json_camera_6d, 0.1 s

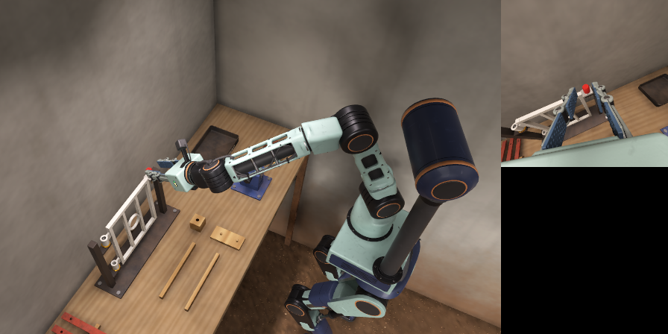R -271 6 1348, -67 -6 74, 60 -62 51, 38. Camera 1387, 3 -62 -79
{"arm": {"position": [-0.271, 0.006, 1.348], "rotation": [-0.427, -0.784, -0.450, 0.602, -0.618, 0.505], "gripper": 0.038}}

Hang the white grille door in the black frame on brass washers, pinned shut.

{"arm": {"position": [-0.247, 0.005, 1.318], "rotation": [-0.430, -0.784, -0.448, 0.605, -0.619, 0.502], "gripper": 0.038}}
